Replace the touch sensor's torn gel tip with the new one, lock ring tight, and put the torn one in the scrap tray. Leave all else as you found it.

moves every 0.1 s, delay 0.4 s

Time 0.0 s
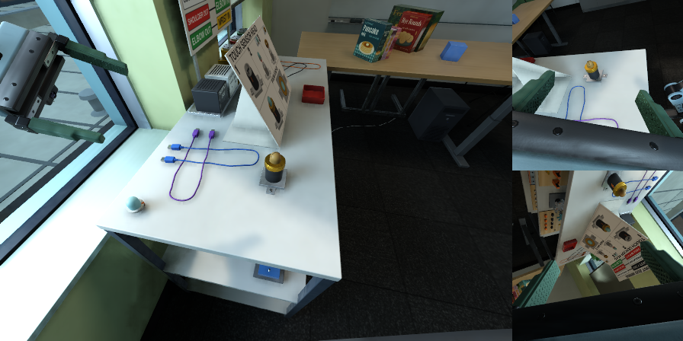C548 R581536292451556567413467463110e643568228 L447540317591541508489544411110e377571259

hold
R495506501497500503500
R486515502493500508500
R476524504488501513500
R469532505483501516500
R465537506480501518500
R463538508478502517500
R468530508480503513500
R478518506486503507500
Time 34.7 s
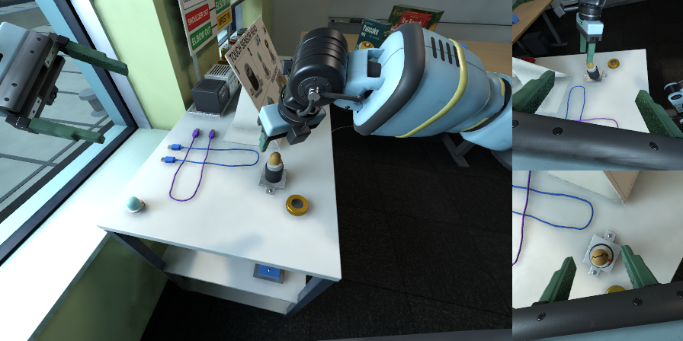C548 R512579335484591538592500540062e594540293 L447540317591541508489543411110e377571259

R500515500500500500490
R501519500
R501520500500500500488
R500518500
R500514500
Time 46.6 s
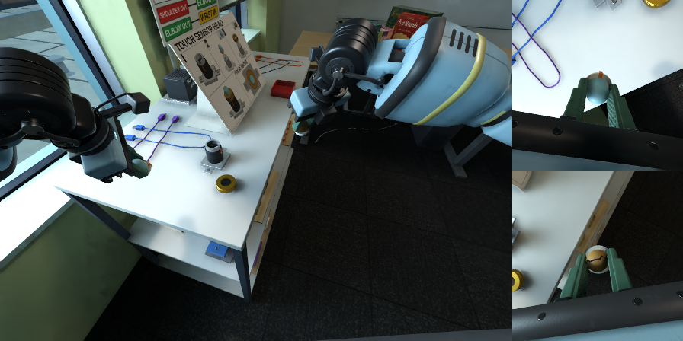C548 R530579353489590541593494537026e601540290 L439579318500593537545533417026e373544261

B495484504
B496489503
B497493502
B499496501
B501498502
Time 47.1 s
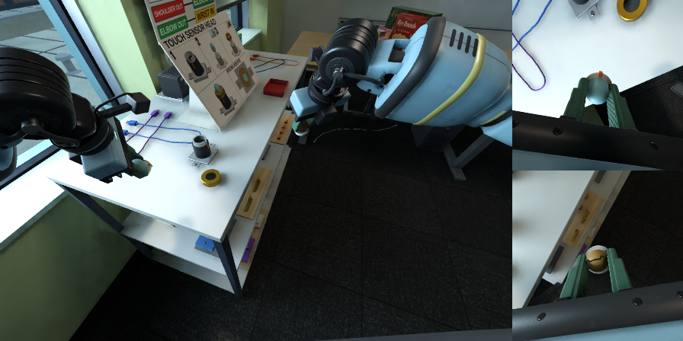C548 R530579353489590542593494537026e601540291 L439579318500593537545533417026e373545262

B503496505
B505492509
B507488513
B510484517
B512480521
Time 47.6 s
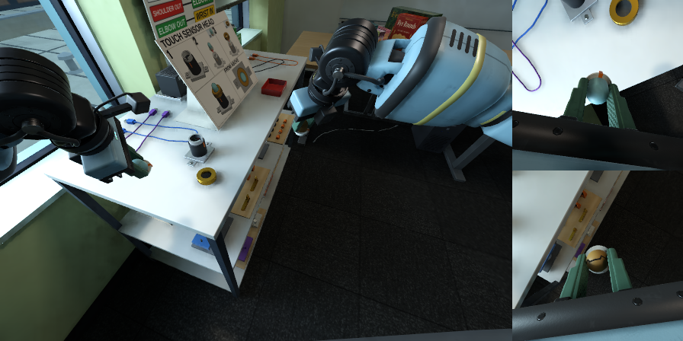C548 R530579353489590542593494537026e601540290 L439579318500593537545533417026e373545262

B514477525
B516475529
B518473532
B520470534
B522468536
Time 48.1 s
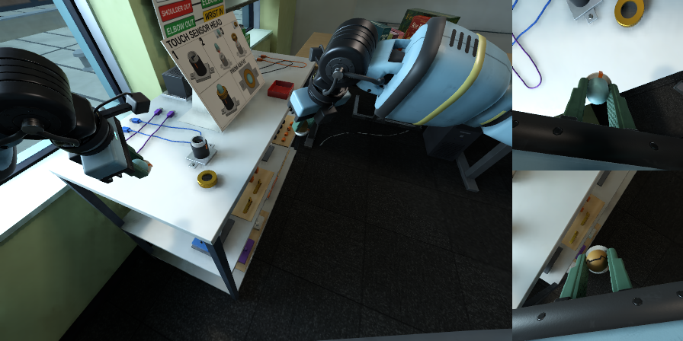C548 R530579353489590542593494537026e601540290 L439579318500593537545533417026e373544261

B522466538
B523465540
B524464540
B524464541
B524464542
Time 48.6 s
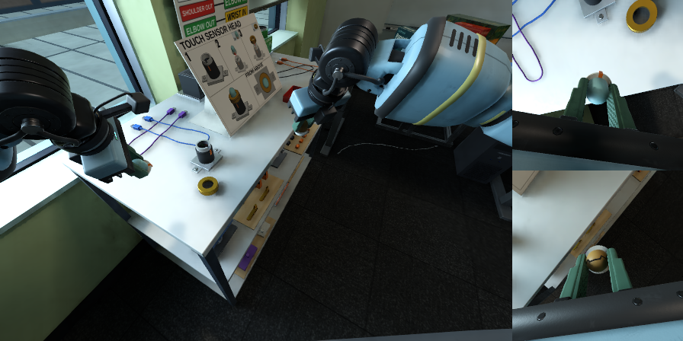C548 R530579353489590541593494537026e601540290 L439579318500593537545533417026e373544261

B524464542
B524464541
B524465539
B523466538
B521468536
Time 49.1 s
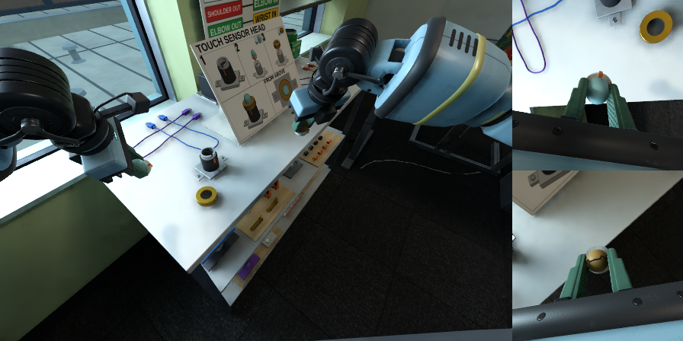C548 R530579353489590541593494537026e601540290 L439579318500593537545533417026e373544261

B519470534
B518473531
B516475528
B514478524
B512482520
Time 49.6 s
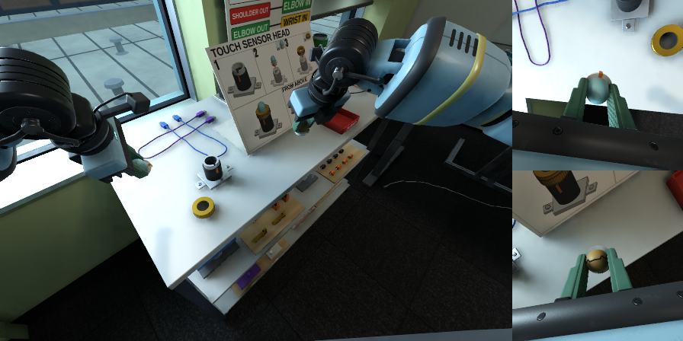C548 R530579353489590541593494537026e601540290 L439579318500593537545533417026e373544261

B509485517
B507489513
B505493509
B502496504
hold
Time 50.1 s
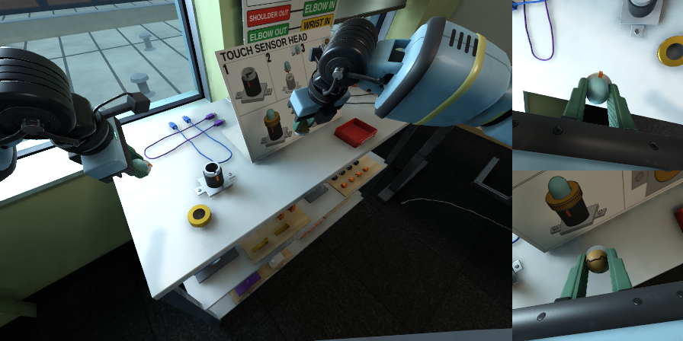C548 R530579353489590541593494537026e600540290 L439579318500593537545533417026e373544261

hold
hold
hold
hold
hold
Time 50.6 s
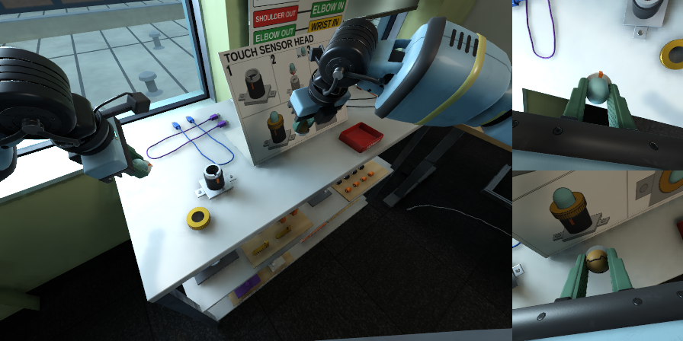C548 R530579353489590541593494537026e601540290 L439579318500593537545533417026e373544261

L501500500500501500500
L507500502498508503500
L514500504495516506500
L521499507493524508500
L526499509492530510500
L529499509491533510500
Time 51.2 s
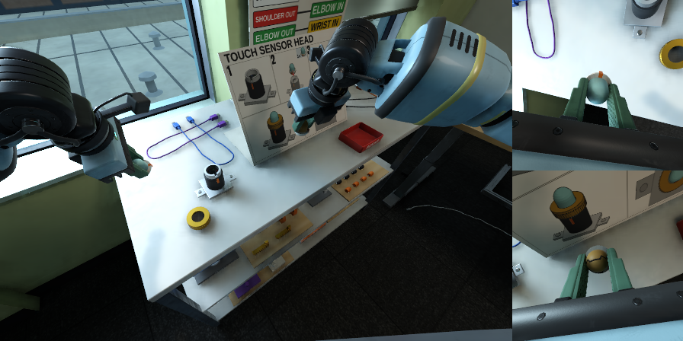C548 R530579353489590541593494537026e601540290 L439579318501593537544533417026e373544261

L529499509491534509500
L530499510491535507500
L530499509491536506500
L530499509491536504500
L528499509491535503500
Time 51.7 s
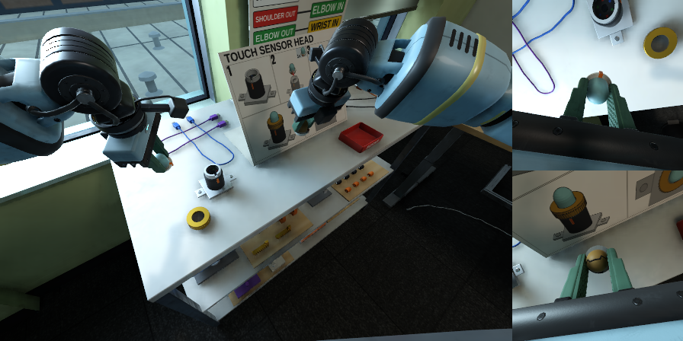C548 R530579353489590541593494537026e601540290 L451579322500597524496524403026e385542273

L524504508492530502500
L518510506494523501500
L510515503497513500500
L504516501499505500500
L501511500
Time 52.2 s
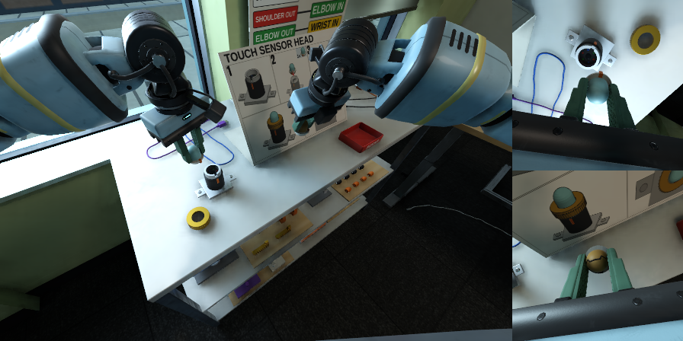C548 R530579353489590541593494537026e601540290 L468578327501600506433505426026e403541285

L500503500
hold
hold
L500506500
L501511500
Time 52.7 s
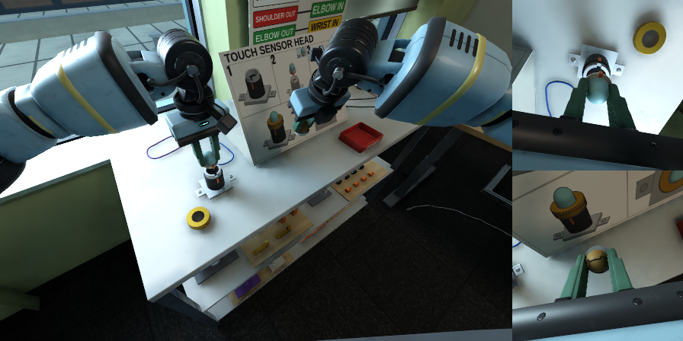C548 R530579353489590541593494537026e601540290 L473585329500600500418500443026e410544288

L501511500
L501507501
L500505501
L499505501
L499504501
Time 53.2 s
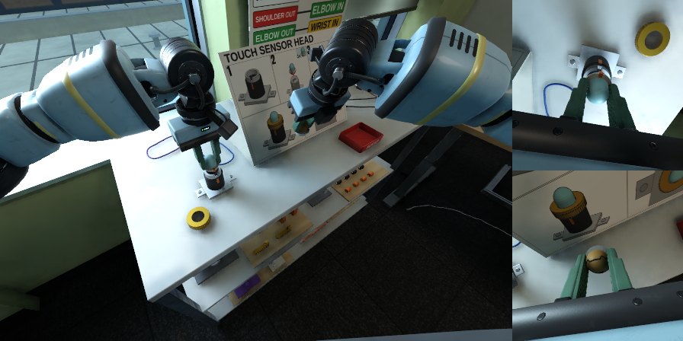C548 R530579353489590541593494537026e601540290 L473588329500600500418500443026e409545287

L500504500
hold
hold
hold
L500502500
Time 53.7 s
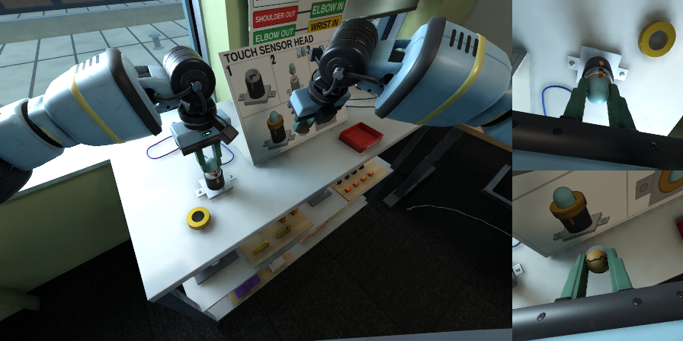C548 R530579353489590541593494537026e601540290 L473591329500600500418500443026e409546287

L500503500
hold
L500502500
hold
hold
L500502500500501500520
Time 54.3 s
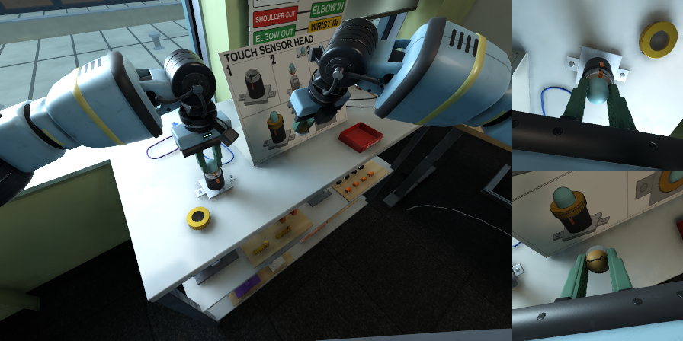C548 R530579353489590542593494537026e601540290 L473592329500600500418500443026e409547287

hold
hold
hold
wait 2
L500488500
L500476499500498500503e501484501
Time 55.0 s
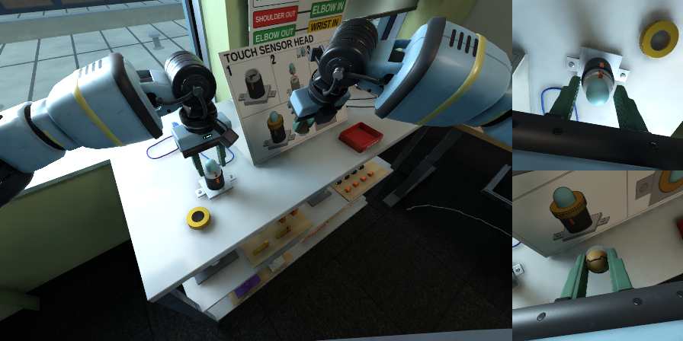C548 R530579353489590541593494537026e601540290 L473592329500600500418500443046e409547287

L499471495500489500500
L497474489500480500507
L496485485500471500500
L495497482500465500506
L495502481500462500500
L495502480499462500506
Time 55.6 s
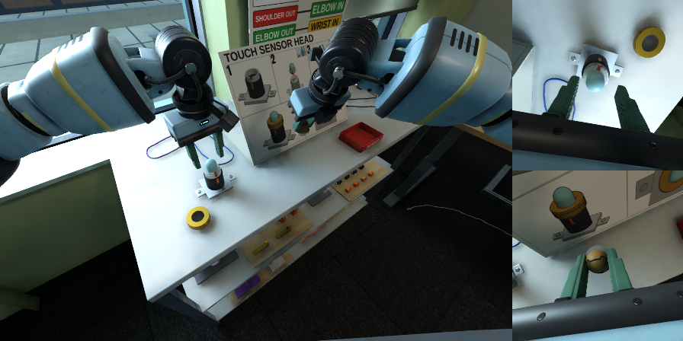C548 R530579353489590541593494537026e601540290 L473582328500600500425500434055e409542287

L495502480499462500500
L496502481500462500507
L496502481500462500500e489497494
L495503480500462500506
L495505480500461500500
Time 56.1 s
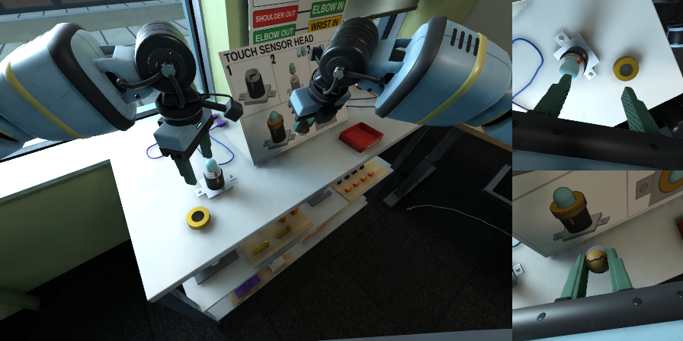C548 R530579353489590541593494537026e601540290 L470580317500600500483500402068e403541285

L496511481500463500500
L496523486500471500500
L497533490500480500500
L499532495500490500500
L500524498500497500506
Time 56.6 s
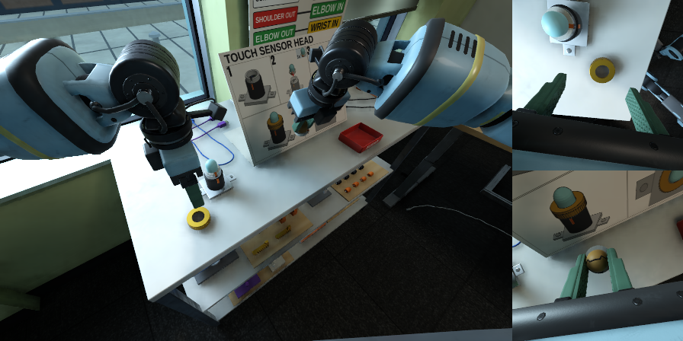C548 R530579353489590541593494537026e601540290 L468583307500600500553500415081e397542282

L500512500
L500504500500501500496
hold
hold
hold
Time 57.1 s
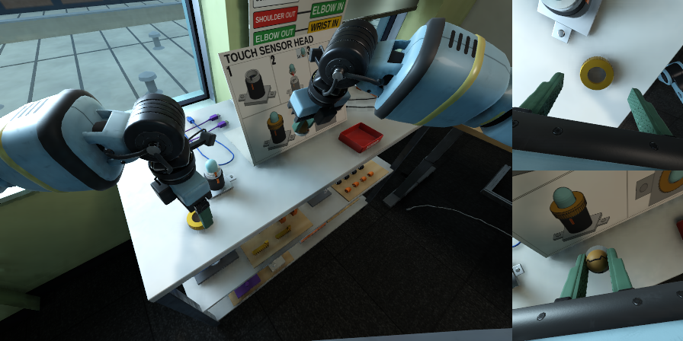C548 R530579353489590541593494537026e601540290 L467598303500600500573500432087e394549280

hold
L500511502
L501522503500500500484
L501524501
L500520500500500499483e500507499
L500512500
L500504500
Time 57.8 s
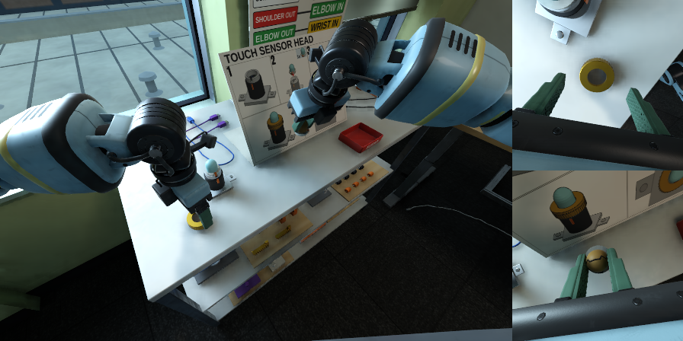C548 R530579353489590542593494537026e601540290 L467600303500600500572501431083e394551280

hold
L500500500500500500460
L500500500500500500460
L500500500500500500460
L500500500500500500490
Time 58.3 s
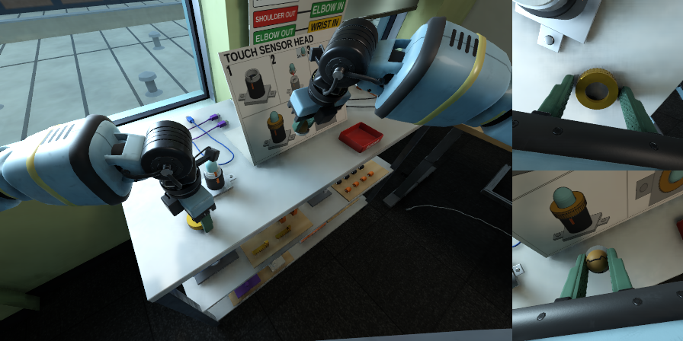C548 R530579353489590541593494537026e601540290 L467608304500600500572500431062e394554279

L500500500500500500490
L500500500500500500490
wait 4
L500491500
L500480500
L500470500
L500465501
L500463501
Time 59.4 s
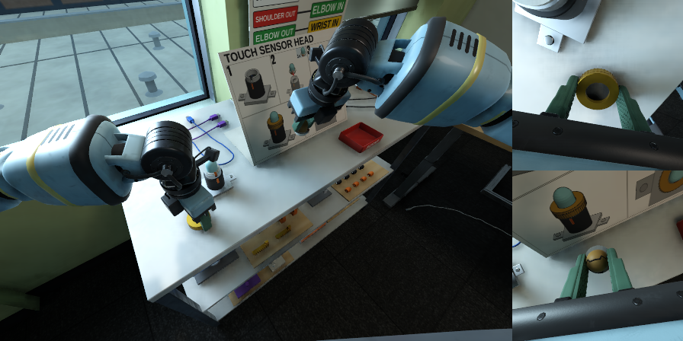C548 R530579353489590541593494537026e601540290 L467608304500600500572500431051e394554279

L500465500
L500473500
L500482500
L500490500
hold
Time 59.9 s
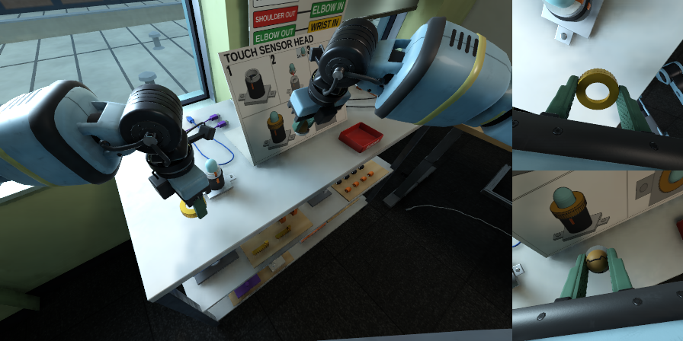C548 R530579353489590541593494537026e601540290 L467592304501600500572500431051e394547280

hold
hold
L501500504500492501500
L501499507500483501500
L502498510500475500500e504494502
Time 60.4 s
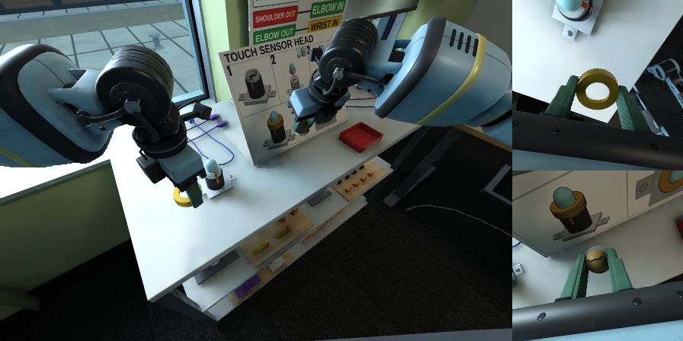C548 R530579353489590541593494537026e601540290 L467583304501600500572500431051e395542280

L503498512500469500500
L504498513500466500500
L503499513501465500500
L503498514501464500500
L503498514500464500500
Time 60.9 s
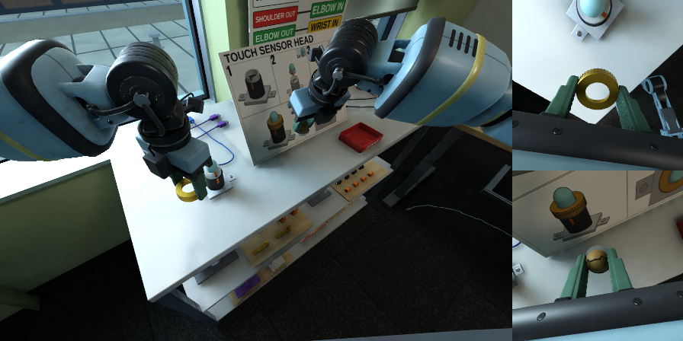C548 R530579353489590542593494537026e601540290 L468583307500600500590500456052e396542281

L504498513500465500500
L504498513501465500500
L504497514501465500500e507493503
L503497514500464500500
L503498513500464500500
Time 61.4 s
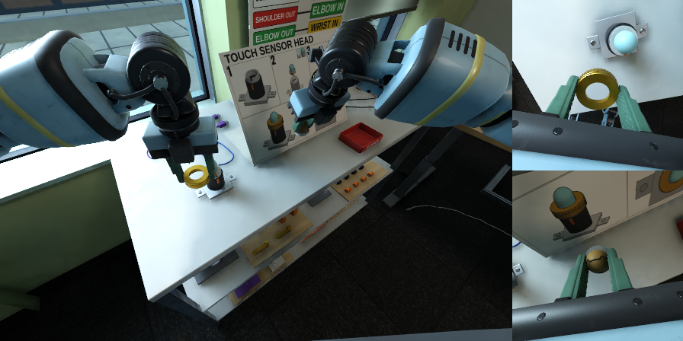C548 R530579353489590541593494537026e601540290 L470582315500600500598500522052e400540283

L503499513500465500500
L503498514501465500500
L504497514501465500500
L504498513500468500500
L502500511500472500500
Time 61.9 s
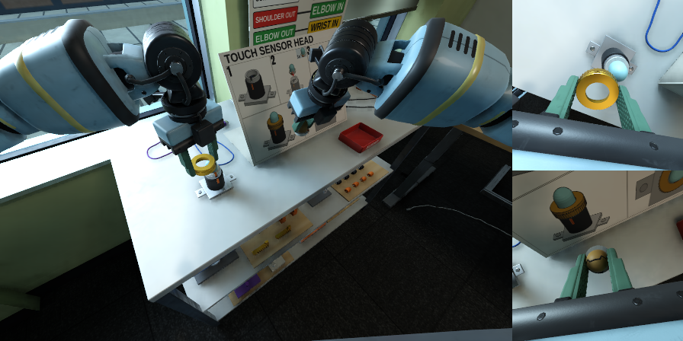C548 R530579353489590541593494537026e601540290 L472581322500600500561500579052e405538285

L501506507500481500500
L501511503500490500500
L501508501
hold
L500500500
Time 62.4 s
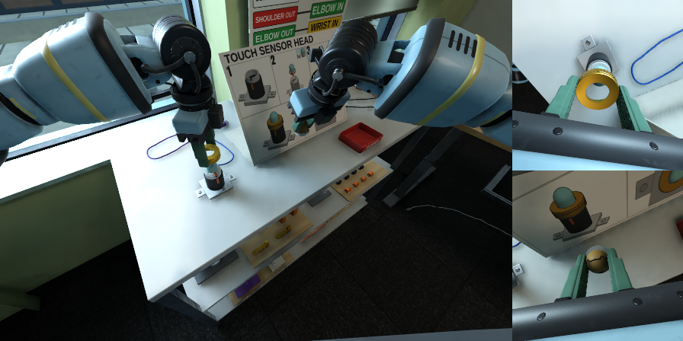C548 R530579353489590541593494537026e601540290 L473581329500600500507500600052e409537287

L500500500500500500500
L500501500
L499507499
L499513498500499500500
L499516499
L499515500
L499512500
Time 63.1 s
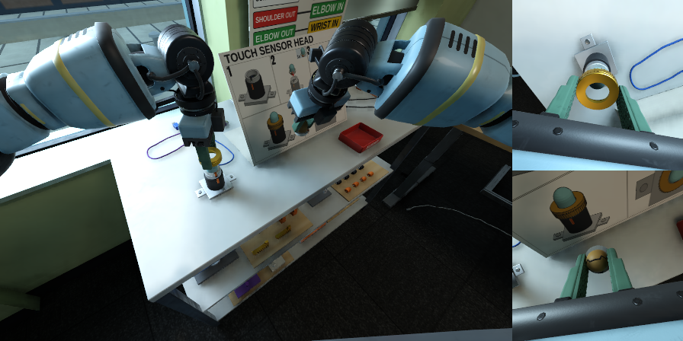C548 R530579353489590541593494537026e601540290 L474584330500600500501500600051e410539288

L500509499
L501506500
L502504500
L501504500
L500503500
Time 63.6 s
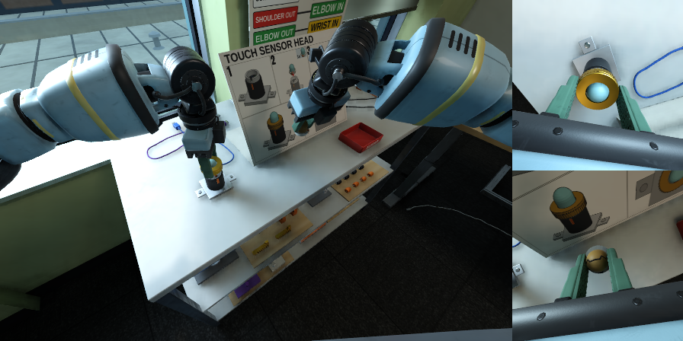C548 R530579353489590541593494537026e601540290 L473591329500600500500500600051e409543287

hold
hold
hold
L501502499500517500500
L501502499500535500500e498498499
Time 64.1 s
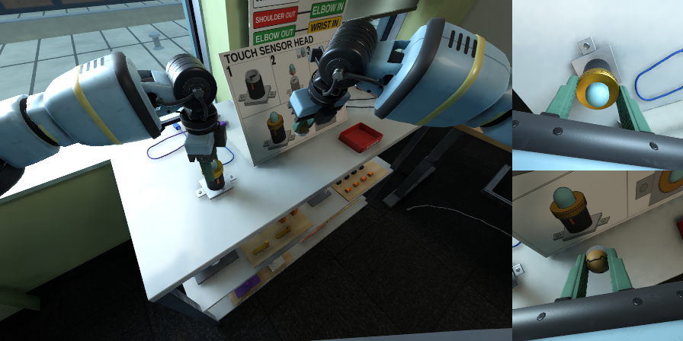C548 R530579353489590542593494537026e601540290 L473593329500600500500500600051e409544287

L501502499500545500500
L500502499499550500500
L500502499499553500500
L500502499499554500500
L500502499499554500500
L500502499499553500500
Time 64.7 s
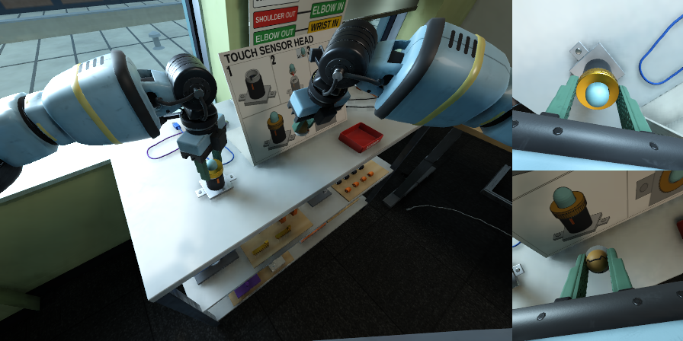C548 R530579353489590541593494537026e601540290 L473593329500600500542500591051e409543287

L500502499499554500500
L500501499500554500500
L500501499500554500500
L500501499499553501500
L500501499499553501500e500497500
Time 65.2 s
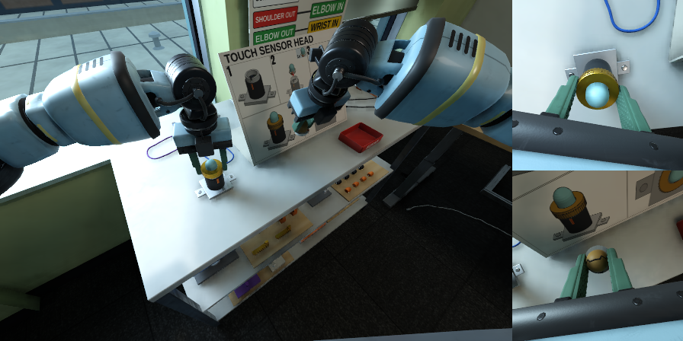C548 R530579353489590541593494537026e601540290 L473593329500600500599500513051e409544287

L499501499500554500500
L499501499500554500500
L499501499500553500500
L499501499499553500500
L499501500499552501500
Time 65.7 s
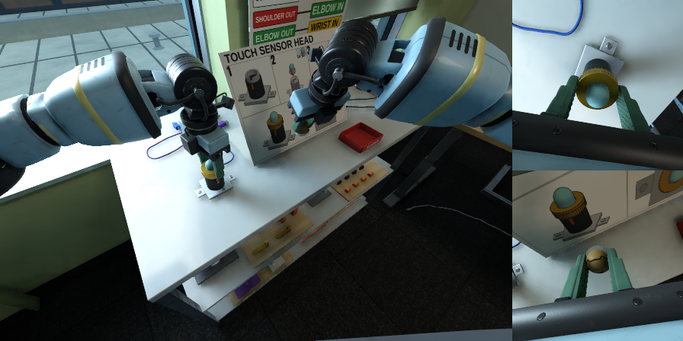C548 R530579353489590541593494537026e601540290 L473593329500600500563500422051e409543287

L499501500500553500500
L499501500500553500500
L499501500499553501500
L499501500500553501500e502497501
L499500500500553500500
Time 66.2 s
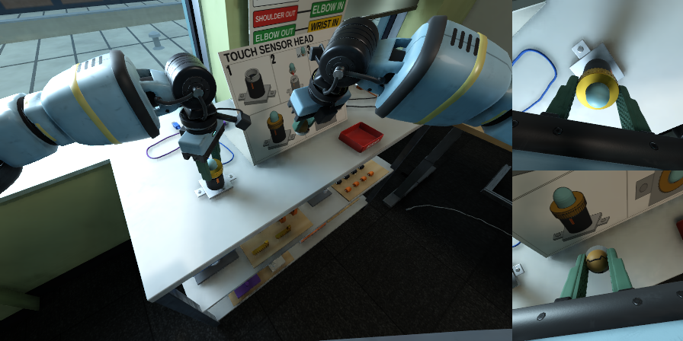C548 R530579353489590542593494537026e601539290 L473593329500600500466500406051e409543287

L499500500499553500500
L500500500499553501500
L500500500500549500500
L500500500500534500500
L500500500500516500514
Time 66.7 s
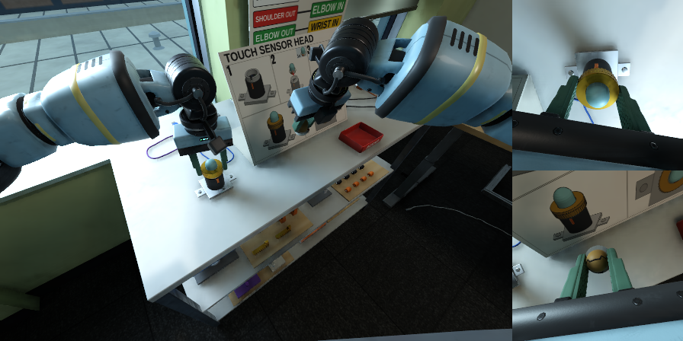C548 R530579353489590542593494537026e601540290 L473593329501600500402501479051e408543287

L500500500500506500512
hold
hold
L500500500500497500500
L500500500500483500500
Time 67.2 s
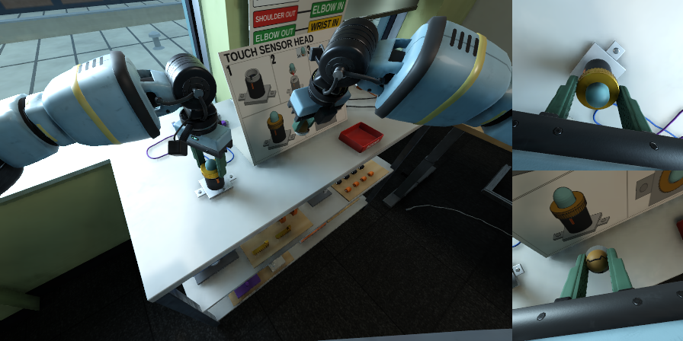C548 R530579353489590541593494537026e601540290 L473593329500600500413500549060e409544287

L500500500500467500500
L500500500500456500500
L500500500500450500500e500497500
L500500500501448500500
L500500500501447500500
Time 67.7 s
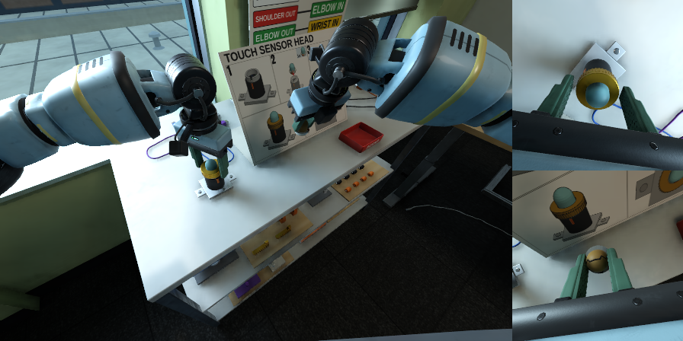C548 R530579353489590541593494537026e601540290 L473593329500600500409500541063e409544287

L500500500500447500500
L500500500500447500500
L500500500500447500500
L500500500500447500500e500498500
L500500500500447500500
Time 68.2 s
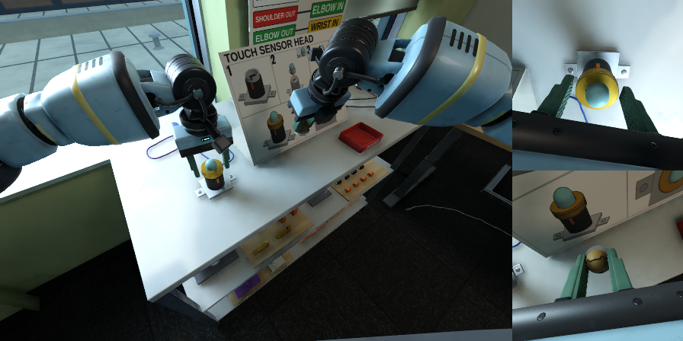C548 R530579353489590541593494537026e601540290 L473593329500600500413500451063e409544287

L500500500500447500500
L500500500500448500500
L500500500501447500500
L500500500501447500500
L500500500500447500500e500497500
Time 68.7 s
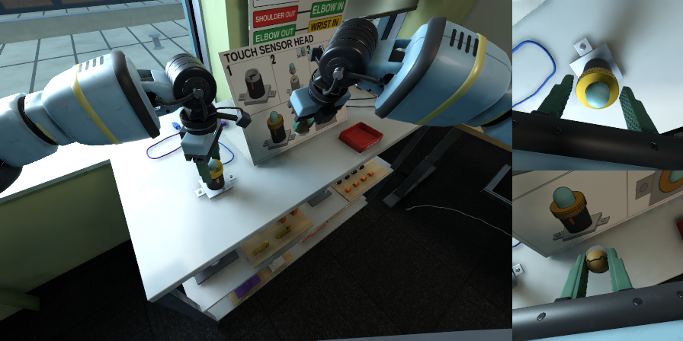C548 R530579353489590541593494537026e601540290 L473593329500600500497500400063e409543287

L500500500500447500500
L500500500500447500500
L500500500500447500500
L500500500500447500500
L500500500500447500500
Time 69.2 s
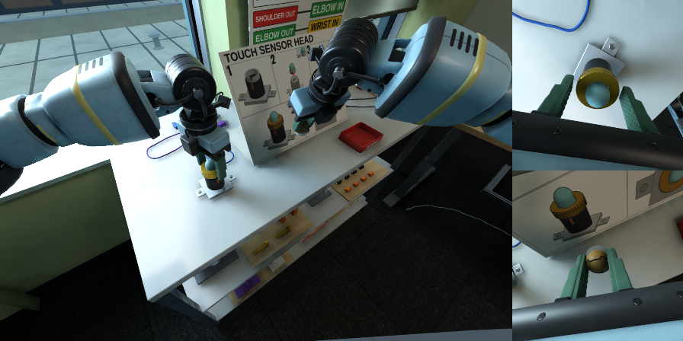C548 R530579353489590542593494537026e601540290 L473593329500600500583500444063e409543287

L500500500500447500500e500497500
L500500500500447500500
L500500500500447501500
L500500500500447500500
L500500500500450500500
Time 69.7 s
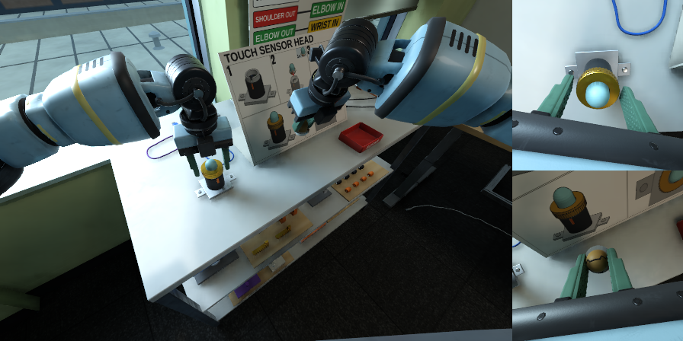C548 R530579353489590541593494537026e601540290 L473593329500600500591500541063e409544287

L500500500500466500500
L500500500500484500500
hold
hold
L500500500500500500460
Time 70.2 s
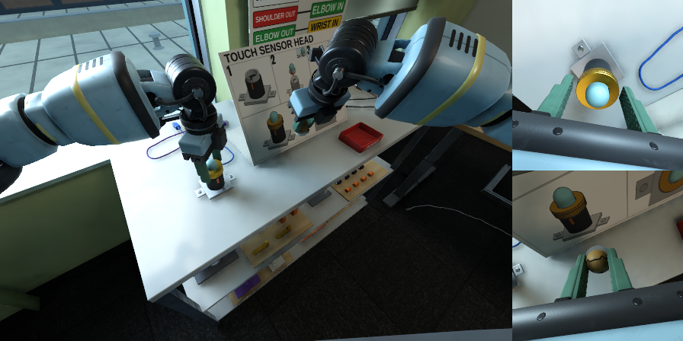C548 R530579353489590541593494537026e601540290 L473593329500600500514500599063e409543287

L500500500500500500460
L500500500500500500460
L500500500500500500490
L500500500500500500490
L500500500500500500490
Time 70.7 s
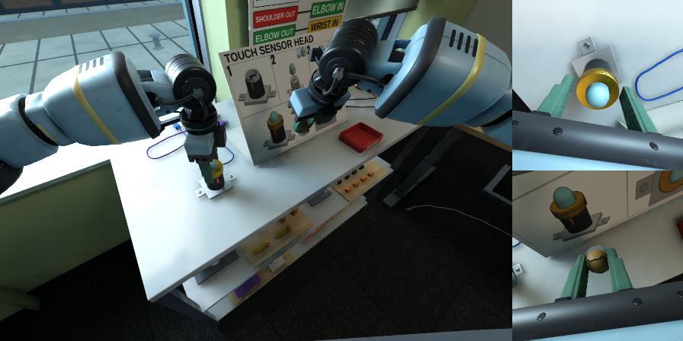C548 R530579353489590541593494537026e601540290 L473593329500600500500500600059e409544287

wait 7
L500500500500517500500
L500500500500535500500
L500500500500544500500
L500500500500550500500
L500500500500553500500
L500500499500553500500e500497500
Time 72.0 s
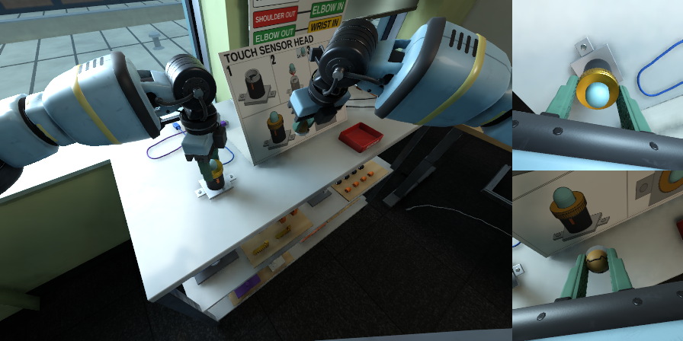C548 R530579353489590541593494537026e601540290 L473593329500600500518500598051e409544287

L500500499500553500500
L500500499500553500500
L500500499500553500500
L500500499499553500500
L500500499499553500500
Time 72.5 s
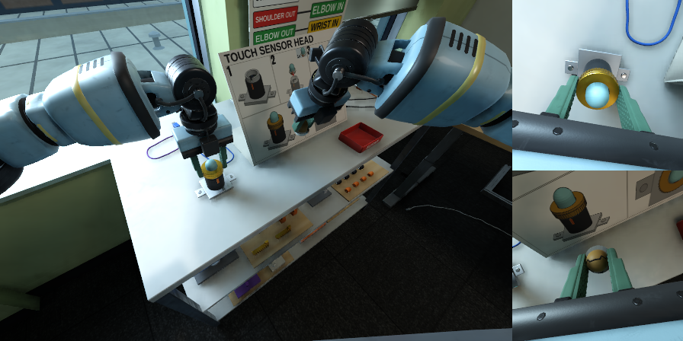C548 R530579353489590541593494537026e601540290 L473594329500600500591500541051e409544287

L500500499500553500500
L500500499500553500500
L499500499500553500500
L499500499500553500500
L499500500499553500500
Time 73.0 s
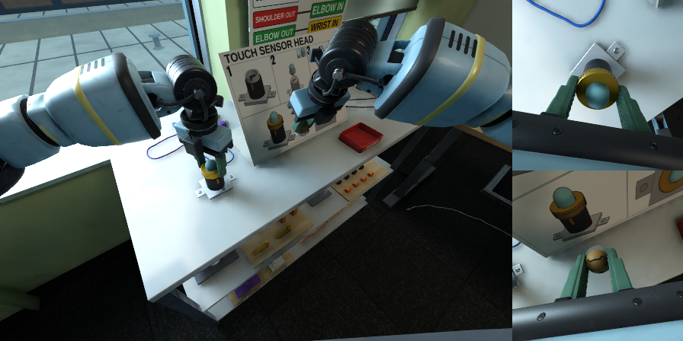C548 R530579353489590541593494537026e601540290 L473594329500600500583500444051e409544287

L499500500499553500500e500497500
L499500500500553500500
L499500500500553501500
L499500500500553501500
L499500500499553500500
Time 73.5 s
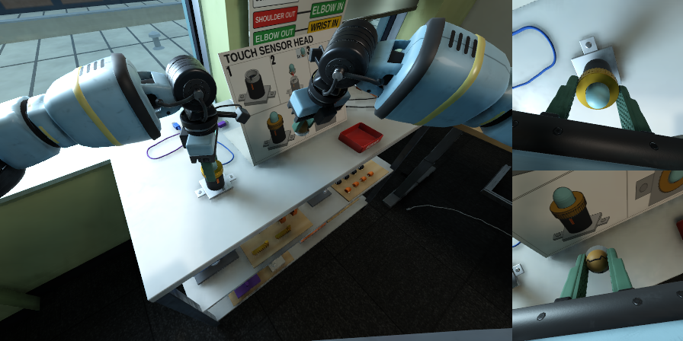C548 R530579353489590541593494537026e601540290 L473594329501600500496500400051e409544287

L499500500499553500500
L499500500500553501500
L500500500500553501500
L500500500500553501500
L500500500500550501500
